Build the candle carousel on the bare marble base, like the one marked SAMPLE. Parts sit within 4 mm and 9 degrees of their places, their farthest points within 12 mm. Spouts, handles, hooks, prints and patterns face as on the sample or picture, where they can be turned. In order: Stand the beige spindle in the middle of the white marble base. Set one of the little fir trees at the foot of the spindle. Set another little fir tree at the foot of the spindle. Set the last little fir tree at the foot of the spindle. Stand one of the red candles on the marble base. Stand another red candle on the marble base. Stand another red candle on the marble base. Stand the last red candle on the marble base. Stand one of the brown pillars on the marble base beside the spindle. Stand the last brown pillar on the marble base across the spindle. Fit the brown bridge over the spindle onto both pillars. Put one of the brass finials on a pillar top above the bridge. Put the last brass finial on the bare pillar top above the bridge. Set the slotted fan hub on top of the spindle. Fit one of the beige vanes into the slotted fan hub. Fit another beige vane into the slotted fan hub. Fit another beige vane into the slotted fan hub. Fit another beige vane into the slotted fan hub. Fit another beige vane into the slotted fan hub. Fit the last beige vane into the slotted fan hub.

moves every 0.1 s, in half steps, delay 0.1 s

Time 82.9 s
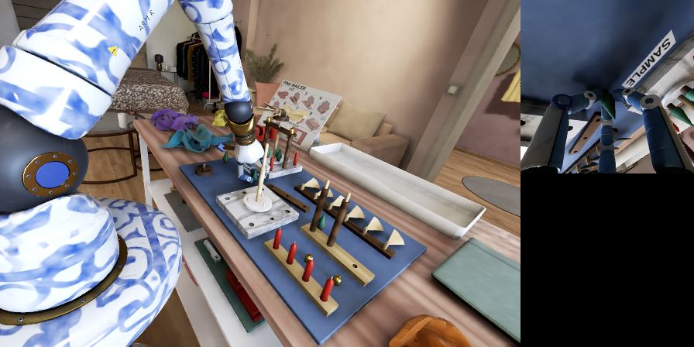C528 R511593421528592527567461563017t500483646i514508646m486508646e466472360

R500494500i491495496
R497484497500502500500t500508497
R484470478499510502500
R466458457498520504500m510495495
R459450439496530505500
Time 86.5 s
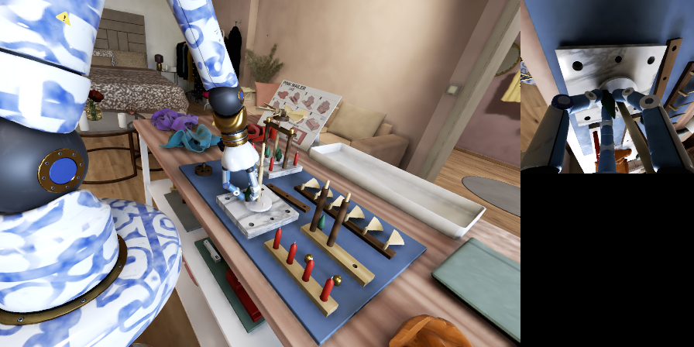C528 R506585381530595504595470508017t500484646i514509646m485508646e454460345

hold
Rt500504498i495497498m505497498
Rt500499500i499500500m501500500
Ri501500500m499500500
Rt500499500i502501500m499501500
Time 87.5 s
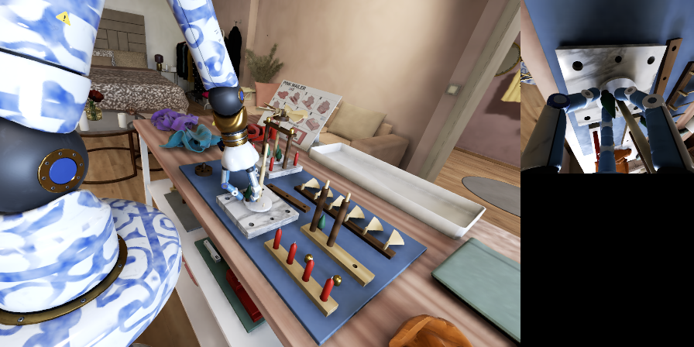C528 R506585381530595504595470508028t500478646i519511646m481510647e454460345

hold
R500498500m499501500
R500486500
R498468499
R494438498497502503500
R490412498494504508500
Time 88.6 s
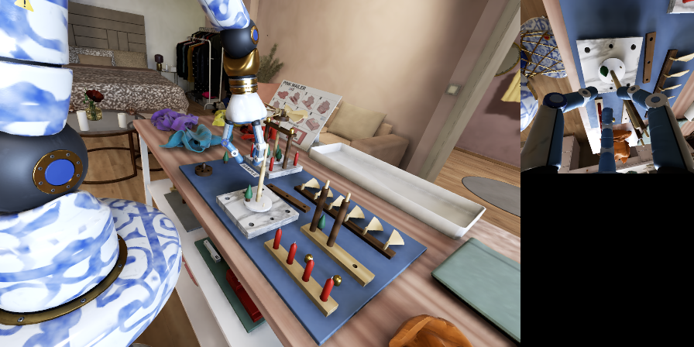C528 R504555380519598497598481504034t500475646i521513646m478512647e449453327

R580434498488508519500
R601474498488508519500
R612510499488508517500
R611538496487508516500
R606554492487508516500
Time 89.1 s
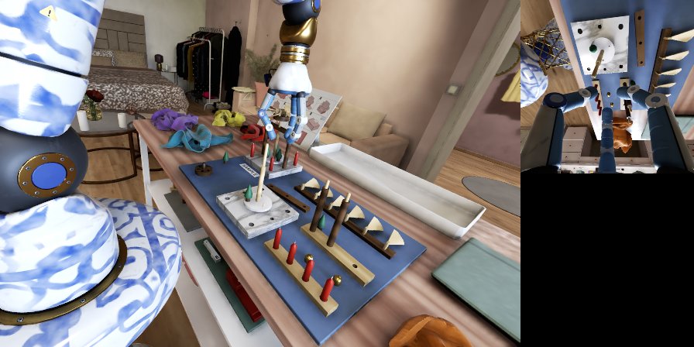C528 R524543379502599486600498499034t500475646i521513646m478512647e462459339

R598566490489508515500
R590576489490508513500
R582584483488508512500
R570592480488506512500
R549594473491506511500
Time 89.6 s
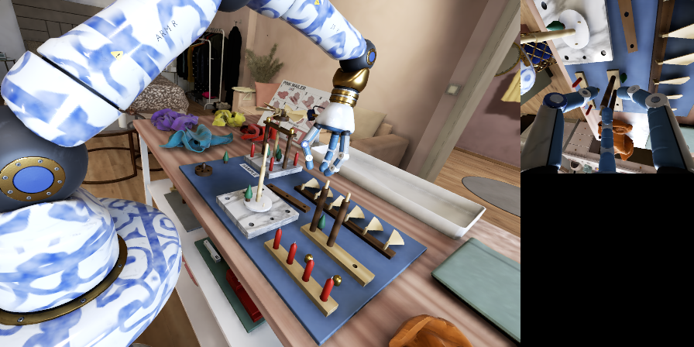C528 R549560376486596475599512491034t500475646i521513646m478512647e488481354

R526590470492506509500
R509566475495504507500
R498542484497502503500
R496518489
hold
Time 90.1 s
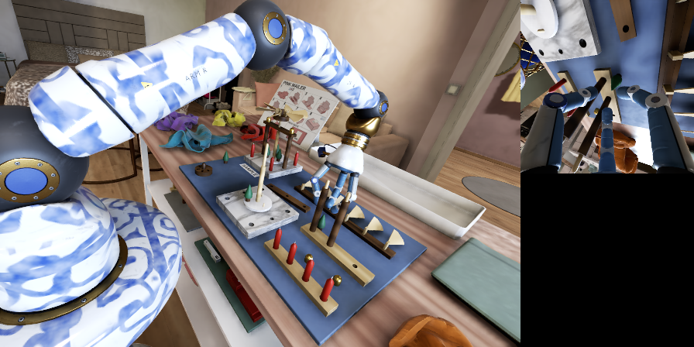C528 R555580370477592469597519485034t500475646i521513646m478512647e499497357

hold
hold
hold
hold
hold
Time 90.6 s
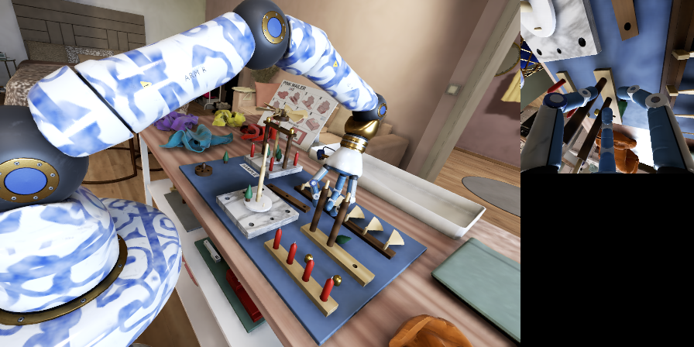C528 R555580369477592469597519485034t500475646i521513646m478512647e499496357

hold
hold
R504490502500502500500
R513482501500506500500
R535476495500514500500
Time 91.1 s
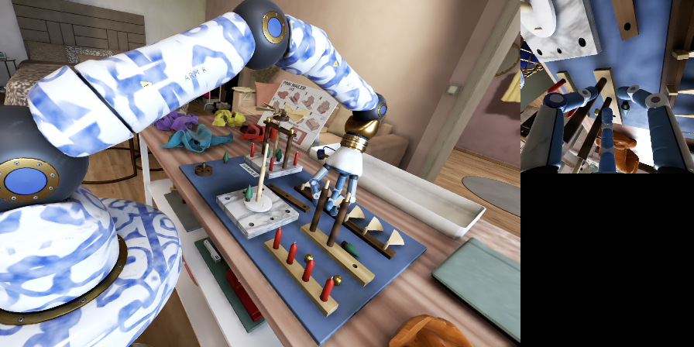C528 R555579369477592469597519485034t500475646i521513646m478512647e499496357

R556474487500520500500
R565484461500528500500
R559500434500532500500
R535518424500530500500
R509528434500524500500
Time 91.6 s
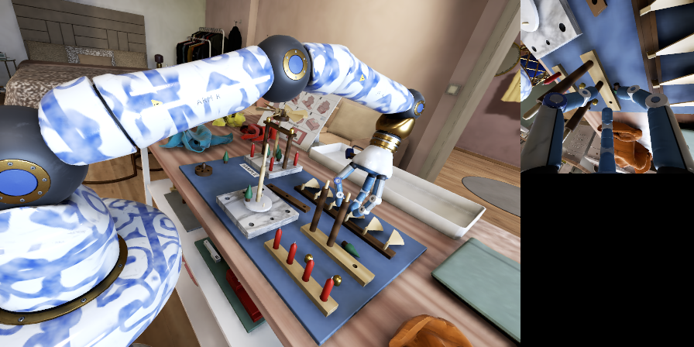C528 R568575361471592474592519466034t500475646i521513646m478512647e510508350

R496528459500516500500
R497522481500510500500
R499512493
hold
hold
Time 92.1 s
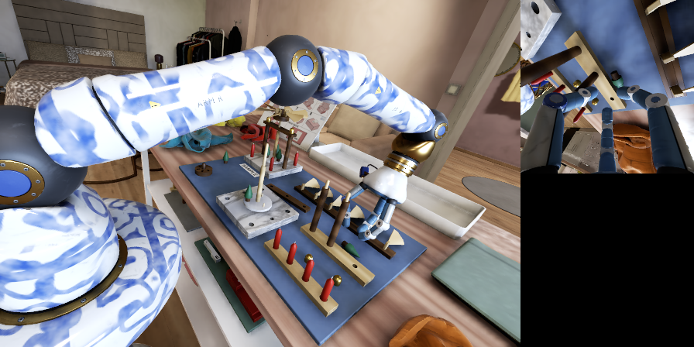C528 R569581352468592478586519453034t500475646i521513646m478512647e512506345

hold
hold
Rt500504501i503502501m497502500
Rt500507498
Rt500510496i503501500
Rt500510496
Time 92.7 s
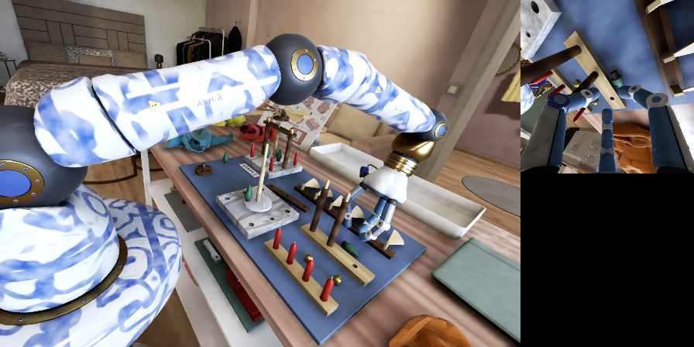C528 R569581352468592478586519453034t500480646i523514647m476514647e512506345

R500500500t500510495
Rt500510495
Rt500509494
Rt500509494
Rt500509493
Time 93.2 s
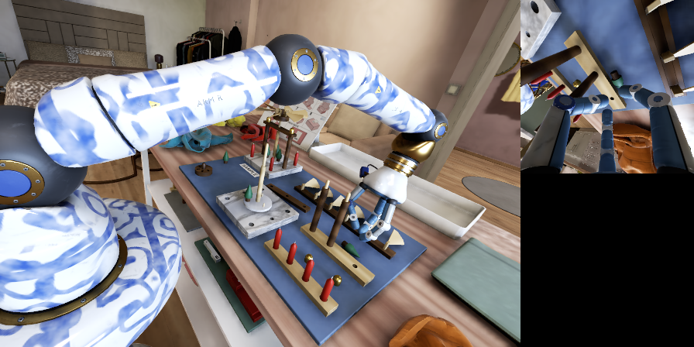C528 R569581352468592478586519453025t500495638i524514646m475514647e512506345

Rt500508493
Rt500508494
Rt500506495
Rt500512491
R500500500504496502500t500512486
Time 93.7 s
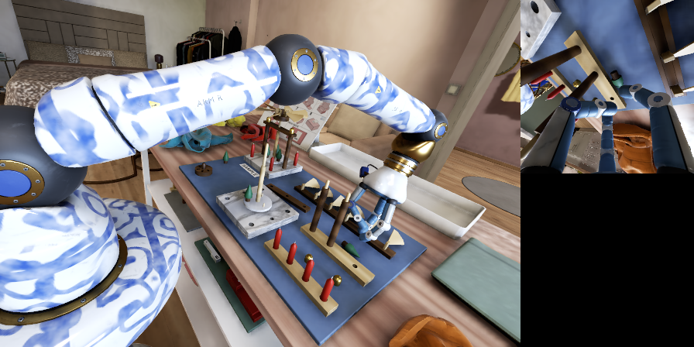C528 R569581352468592478586519453027t500508629i524514646m475514647e512506345

R502500501507492503500t500513488
R506498502512484503500t500512487
R507498503517476505500t500509489
R508498506522472505500
R509498504524470506500t500502495
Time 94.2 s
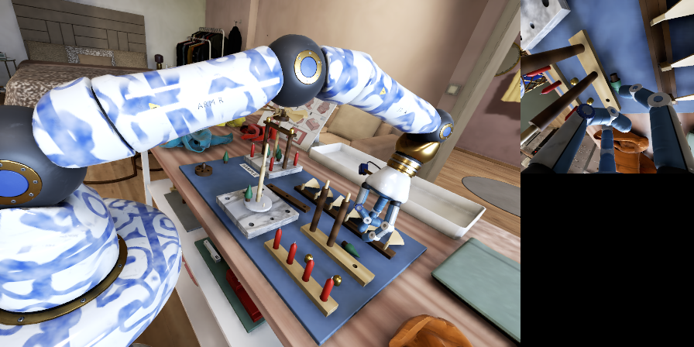C528 R570581352467593483591526468039t500526609i524514646m475514647e513506343

R507498503526470505500t500501496
R507498503526470505500t500501496
R507498503524470504500t500501496
R507500503523468501500t500500496
R507500503525468502500t500500496
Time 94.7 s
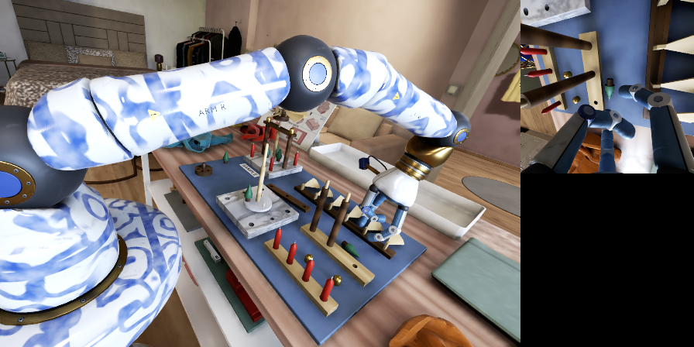C528 R572581354467594495594533502040t500528603i524514646m475514647e515507338

R508498501525470502500
R510500502524470500500
R507500503524470500500t500500501
R506502501525470498500t500501501
R507504499525470498500t500501502
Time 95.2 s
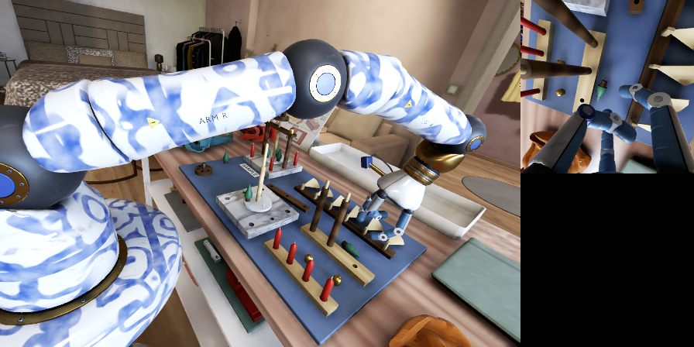C528 R574581355466594507589529536040t500528600i524514646m475514647e517508333

R505504498525470498500t500501502
R503506497525470498500
R502506496526470496500
R502506496525470493500
R500506496525470493500
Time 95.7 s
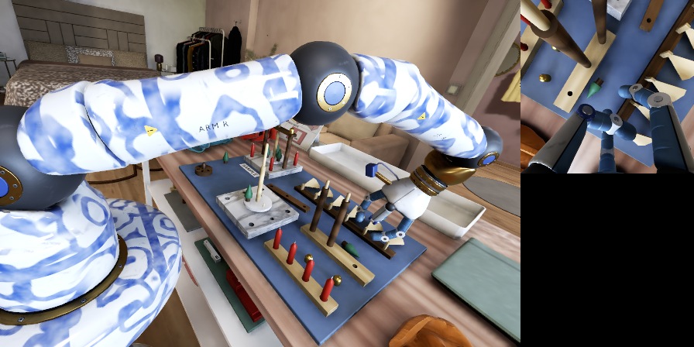C528 R575583355466592518575515564041t500529602i524514646m475514647e519508327

R499506493525470493500
R496506494525470493500
R498504495526470491500
R498506495526472491500
R497506492526472491500
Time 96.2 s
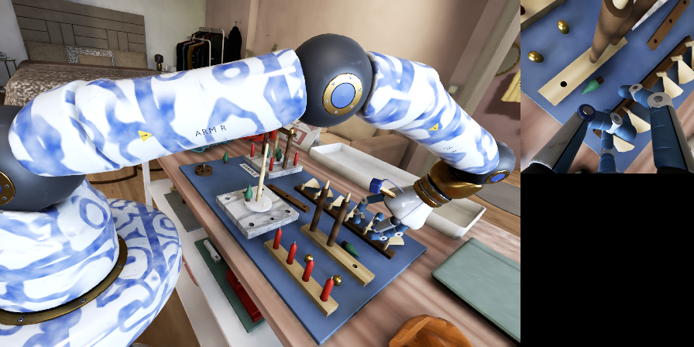C528 R575584354466589529554493584041t500529602i524514646m475514647e519506321

R497506492524472489500
R498504495524472489500
R496504494524472489500
R497506492525472487500
R496506494525472487500
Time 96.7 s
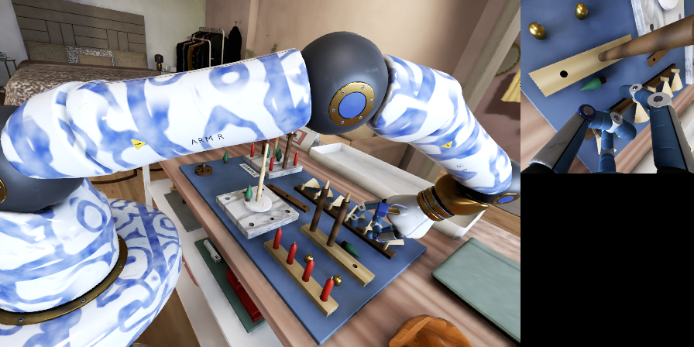C528 R574586352465585540529469591041t500529603i524514646m475514647e520506314

R496506494525472487500
R496506494526474485500
R496506494524474484500
R496506494524474484500
R496508494525474483500
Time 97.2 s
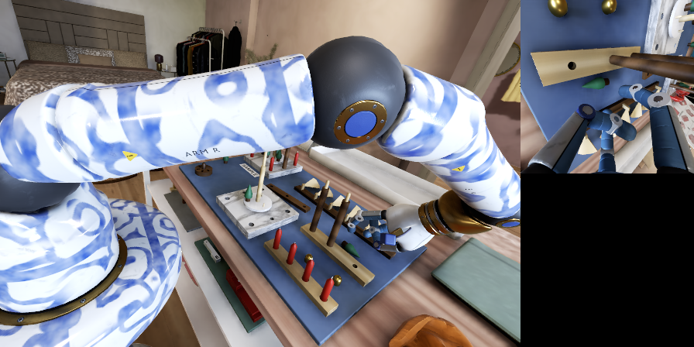C528 R572588351465579550500447585041t500529602i524514646m475514647e520507307

R497508492525476483500
R497508492525476483500
R498508495525478483500
R497506497522480484500
R497506497516486487500
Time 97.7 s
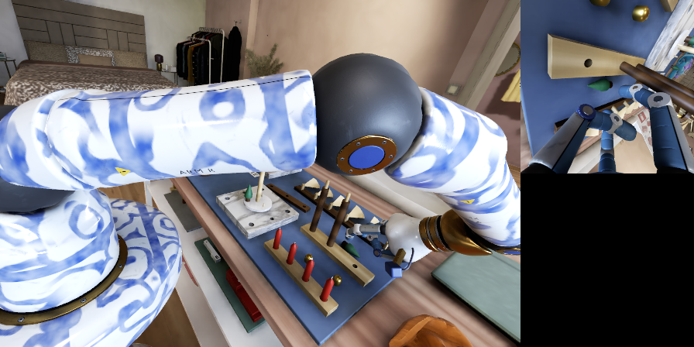C528 R572590350465573559473432568041t500529602i524514646m475514647e521510300

R498504499509490493500
R501502498503496497500
R500500500
hold
R500498500500500500500
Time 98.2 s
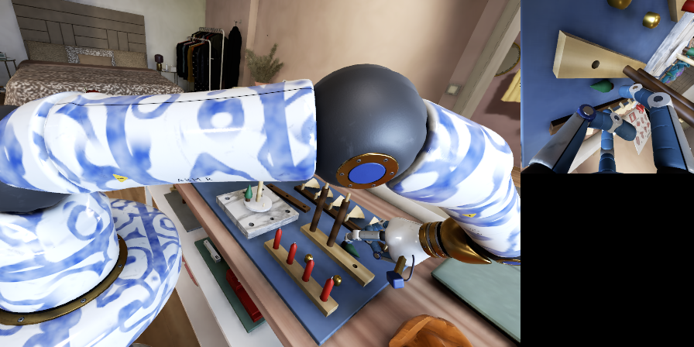C528 R571591349465571561465429562041t500529602i524514646m475514647e521512298

hold
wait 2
R500504500
R500510500
R502518501499502497500
R502524501
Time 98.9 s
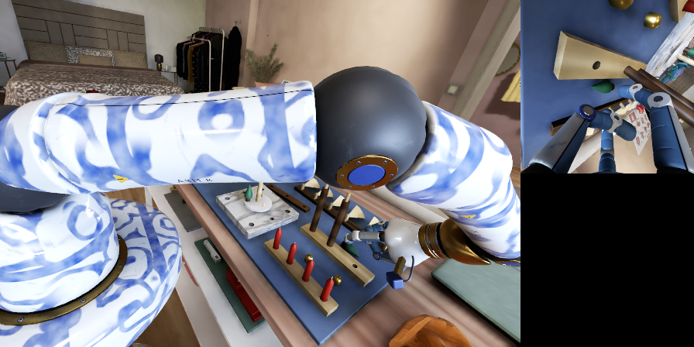C528 R572591349465571561465429562041t500529602i524514646m475514647e521512298

R500520500
R500514500
R502506501
R506500502
R508496506
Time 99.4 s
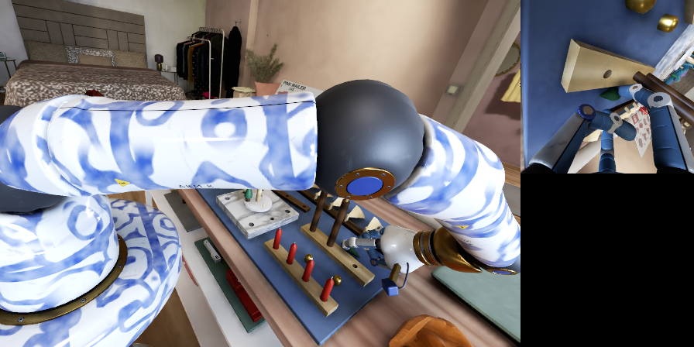C528 R572596350466572561465430562041t500529603i524514646m475514647e522515298

R510496507
R514496508
R518494510
R518494510
R518496510
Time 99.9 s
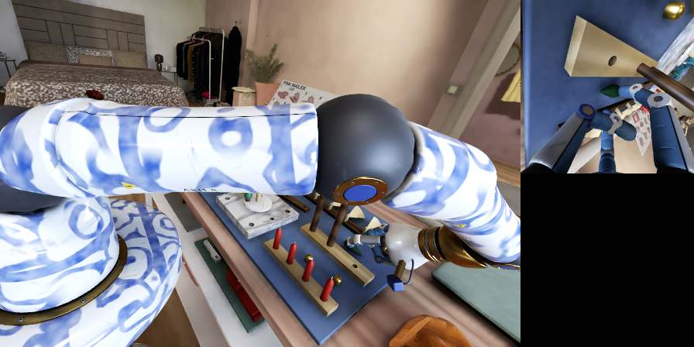C528 R575595351466572561465430562041t500529602i524514646m475514647e523518300

R516500509
R514500508
R508500506
R507498505
R504496502
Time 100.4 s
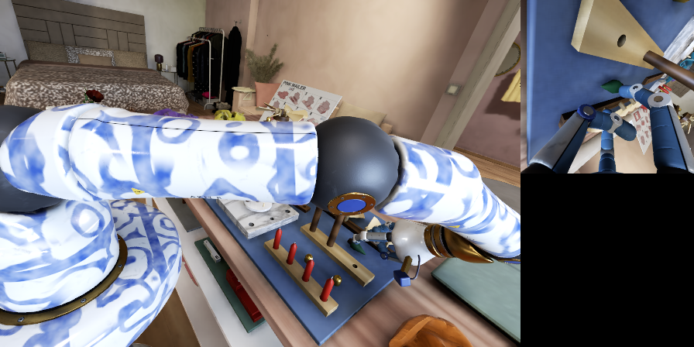C528 R579594354466572561465430562041t500529602i524514646m475514647e524523304

R498494499i500500501
R489494495
R480496491
R478500490i500500499
R478502490i500500499
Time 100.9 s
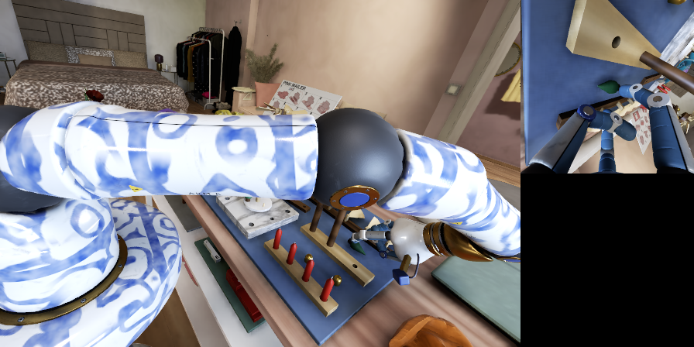C528 R577593353466572561465430562041t500529603i525514647m475514647e523520302

R482502492
R490500493
R494500498
hold
hold
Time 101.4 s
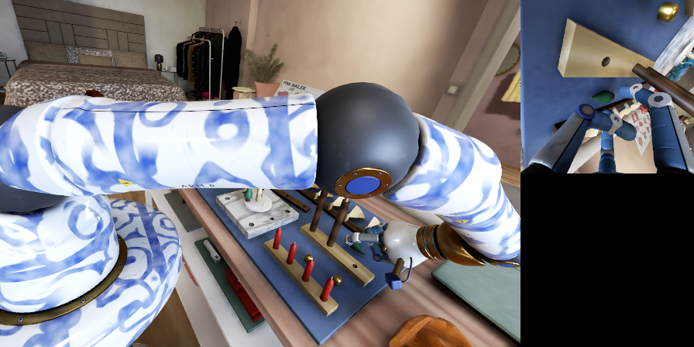C528 R573594351466572561465430562041t500529602i525514646m475514647e522515299

hold
hold
R500502500500504500500
R502506501500506500500
R502512501500508500500
R501518503500508500500
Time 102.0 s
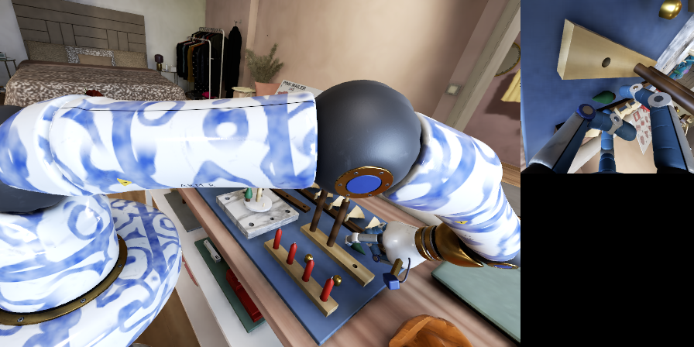C528 R574595351468572562467430563041t500529602i525514646m475514647e522515299

R502516501
R502512501
R500506500
hold
hold
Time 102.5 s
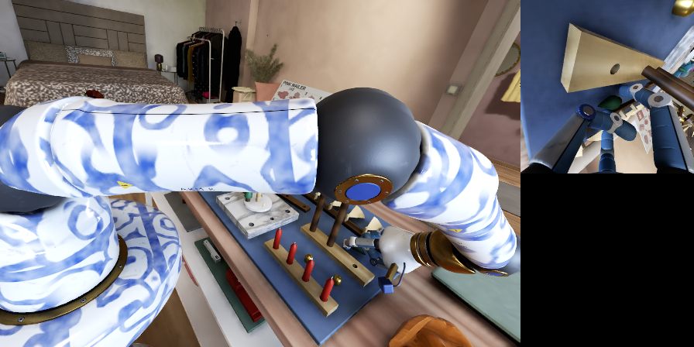C528 R574598352470572563469430564041t500529602i525514646m475514647e522516298

R500500500
Ri494497501m507496500
Ri495497501m505497501
Ri495497501m506497501
Ri493496500m507496500
Ri493496499
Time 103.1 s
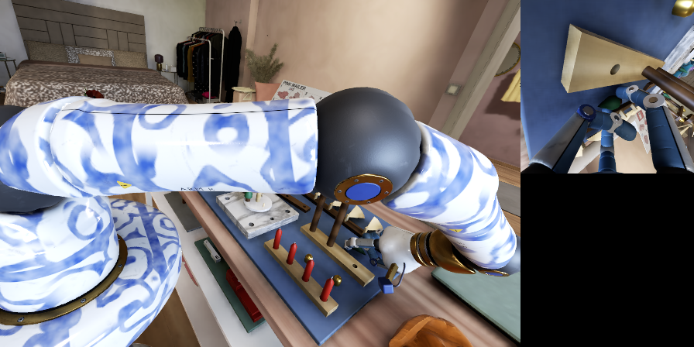C528 R574598352470572563469430564033t500529602i520511648m481511648e522516298

Rm505497499
Ri493496498m506496498
Ri491495497m509495496
Ri490495497m511494495
Ri489495496m512494494
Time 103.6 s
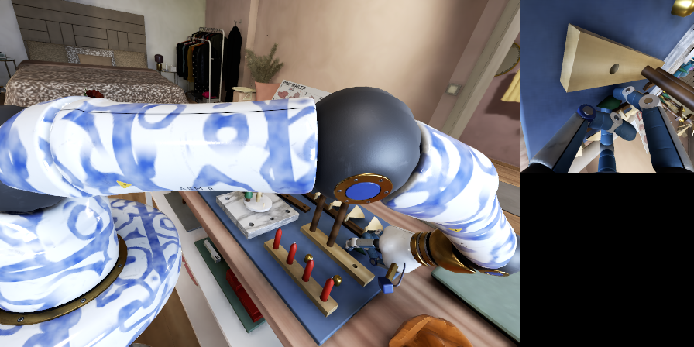C528 R574598352470571563469430564028t500529603i516509648m483509648e522516298

Ri487495495m513495494
Ri487496494m514496494
hold
hold
hold
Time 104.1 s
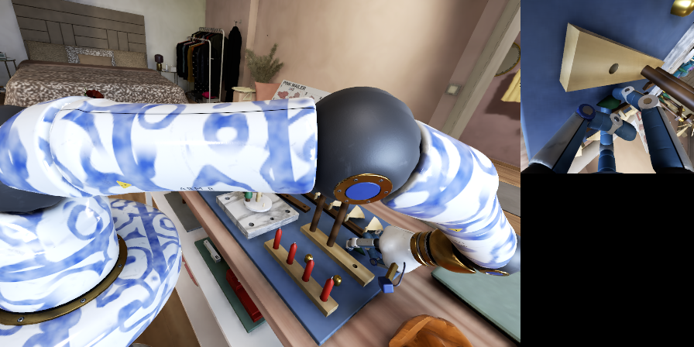C528 R574598352470571563469430564027t500529602i516508648m484508647e522516298

hold
R501500498
hold
hold
hold
Ri495500498m504501499
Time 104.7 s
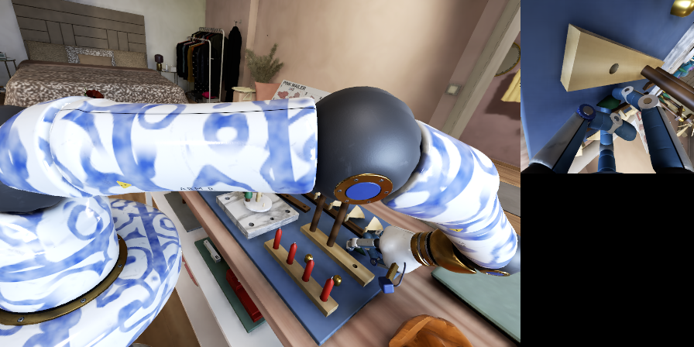C528 R574598352470571563469430564027t500529602i516508648m484507647e522516298

Ri493500497m506501499
Ri491500496m508501498
Ri489499495m511501497
R499500502i487498494m513500495
Ri486498494m515499494
hold
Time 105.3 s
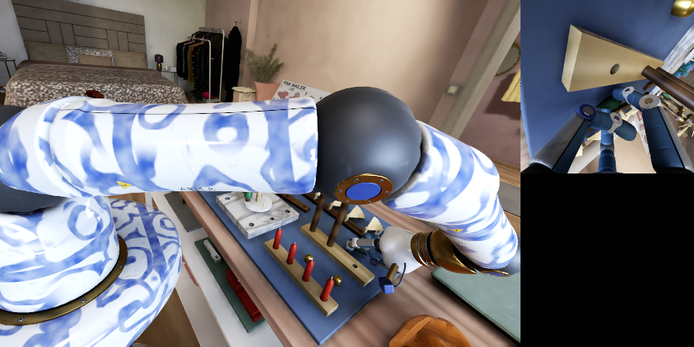C528 R574598352470572563469430564028t500529602i516508647m484509648e522516298

hold
hold
R500498500
R500494500
R500490500
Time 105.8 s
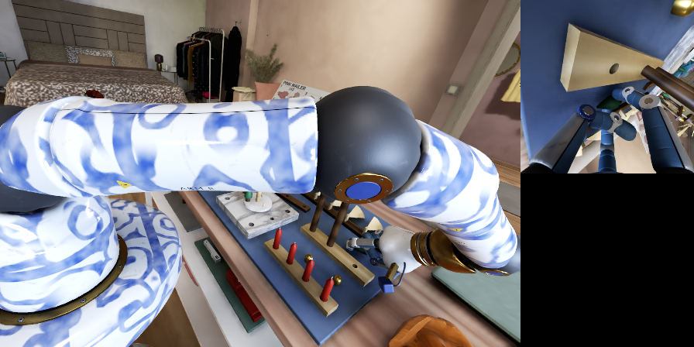C528 R574598352470572563469430564027t500529603i516508647m484509648e522516298

R500488500
R500490500
R500492500
hold
hold
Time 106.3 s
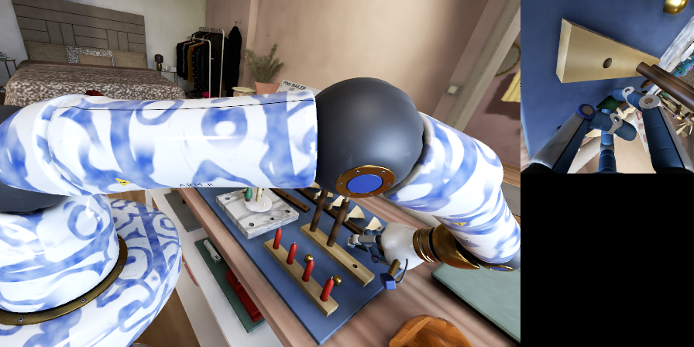C528 R574595352470572563469430564027t500529602i516508647m484509648e522514298

hold
Ri497499500m503498499
Ri495499499m506497497
Ri493498499m508495496
Ri489497497m510496495
Ri488498496m512497495
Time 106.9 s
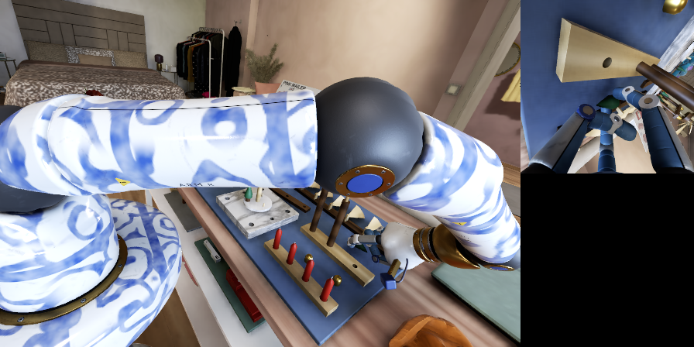C528 R574595352470572563469430564028t500529602i517508648m484507647e522514298

Ri486498494m514499494
hold
hold
hold
hold
R502490496498500499500
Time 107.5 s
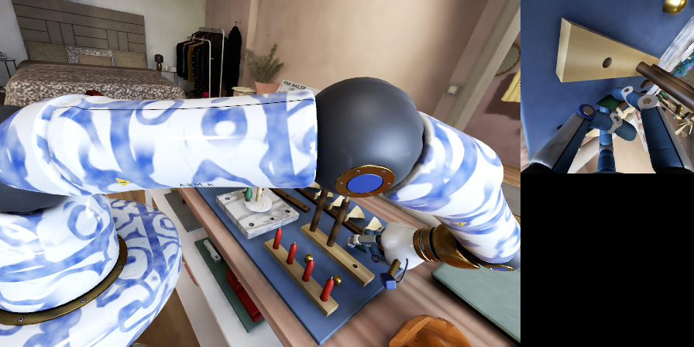C528 R574595352470572563469430564026t500529602i516508648m484506647e522514298

R504478495494500498500
R508460506485500494500
R509446524479498489500
R504444550471498485500
R496450570468498484500
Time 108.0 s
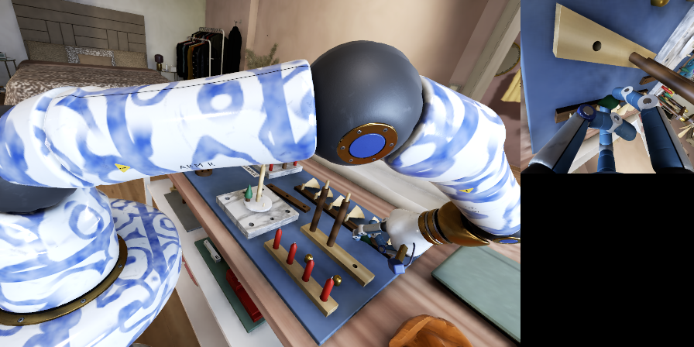C528 R576588353473578556465438570026t500529602i516508648m484506647e520506302

R488460582466498483500
R480468581464498482500
R473474578464496482500e457452595
R464478574464496482500e453458593
R456482570464498482500
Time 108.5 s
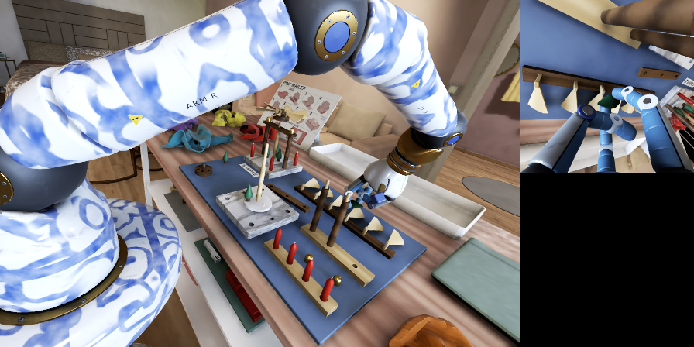C528 R573578372485595528456468584026t500529603i516508648m484506647e512492324

R451486564464498482500
R445488557464496482500
R438490552464496482500
R431492542462498481500
R426494535461498483500
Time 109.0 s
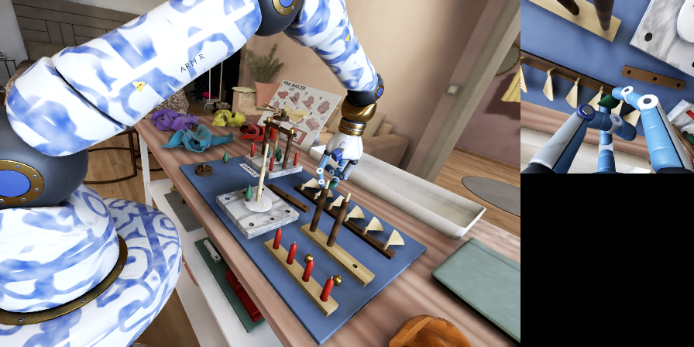C528 R560574388501600496452504587026t500529602i516508648m484506647e498484345

R422498525463498484500
R420502518463498484500
R418502508463498484500
R415506500463496484500
R412508492463496484500
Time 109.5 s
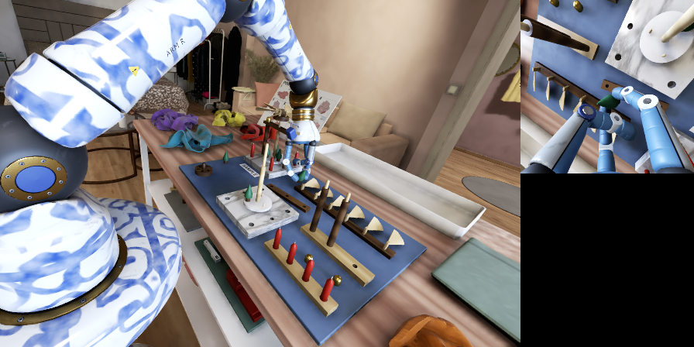C528 R540574393516592464454539579026t500529602i516508648m484506647e482482360

R412512486463498486500
R424516480468500488500
R437520479474500491500
R457520483481500494500
R477518492489500495500
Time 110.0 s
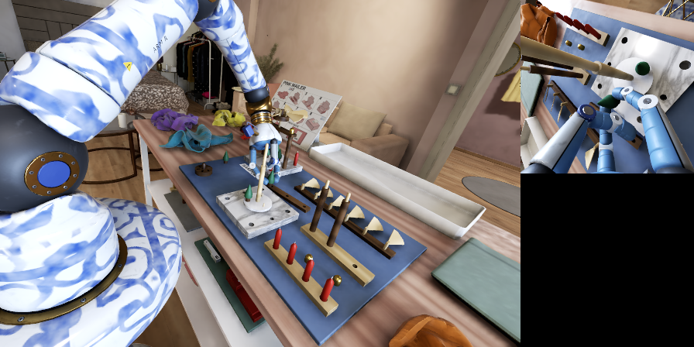C528 R519577389527575439459566563026t500529603i516508648m484506647e468483370

R491512496494500498500
hold
hold
hold
hold
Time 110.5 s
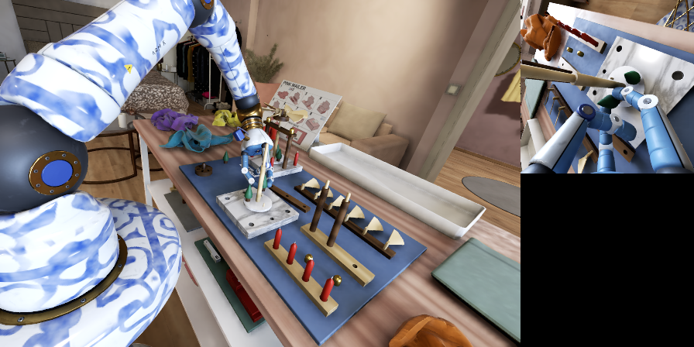C528 R516579388529570435460570559026t500529602i516508648m484506647e467485372

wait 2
R503504499
R503506499501500503500
R502508501
R500508500
R500510500
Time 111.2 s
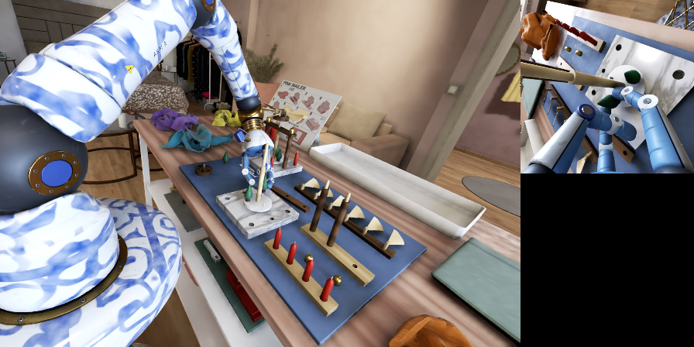C528 R516580388528571436459570559026t500529602i516508648m484506647e467486372

R500512500
R500512500
R500512500
R500510500
R500510500
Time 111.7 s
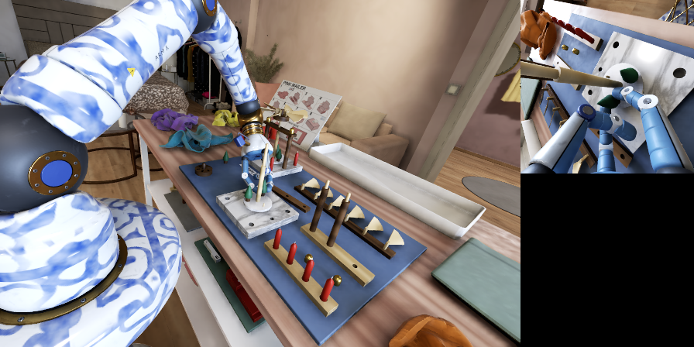C528 R516584388528571436459570559026t500529602i516508648m484506647e468487374

hold
hold
Ri496500498m504504500
Ri494500497m506506500
Ri493501497m508507500
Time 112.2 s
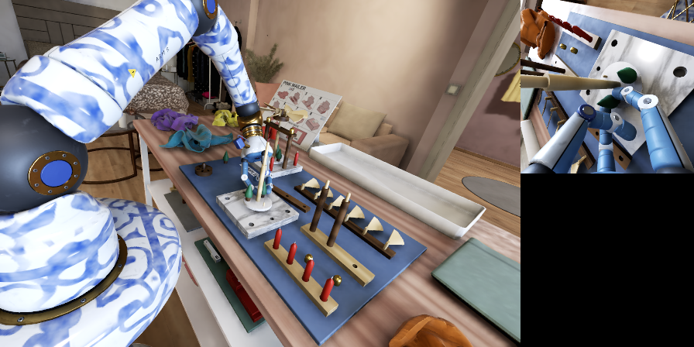C528 R516585388528571436459570559026t500529602i516508648m484506647e468488374

Ri490501496m511506499
Ri488500495m513502496
Ri486500495m514496494
hold
hold
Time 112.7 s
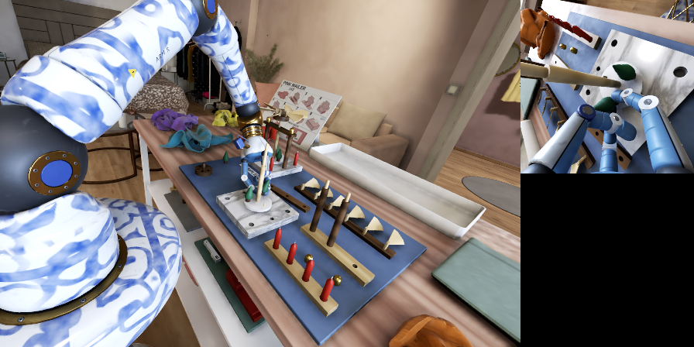C528 R516585388528571436459570559025t500529603i512508646m488514648e468488374

Ri503499502
Ri505499503
R501498498i506499503
R501492498i501500501
R498486499i495501498
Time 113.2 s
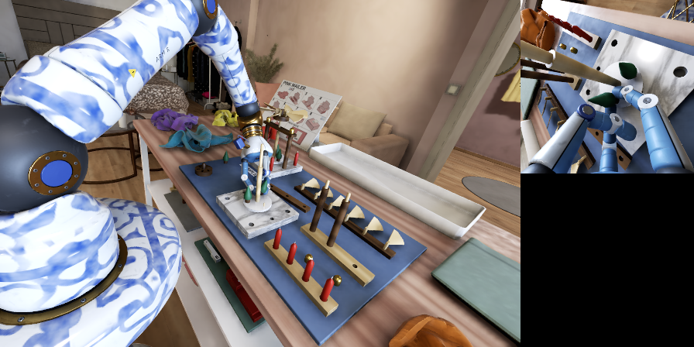C528 R516585388528571436459570559025t500529602i518507649m493511646e468488374

R498482499i491502497
R500484500
hold
hold
Ri493500498
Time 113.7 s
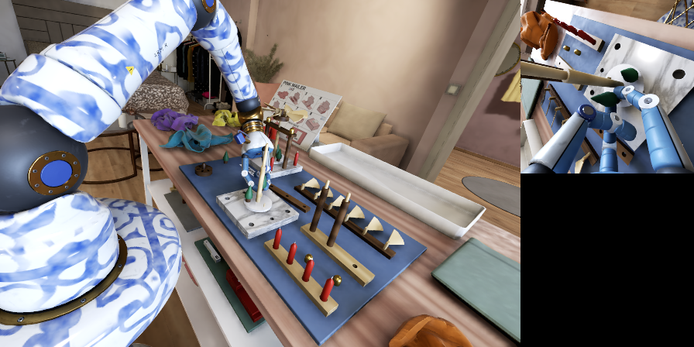C528 R516581388528571436459570559025t500529602i518509649m493511645e468486373

Rm506499497
Ri493499498
hold
hold
R500500500496500498500
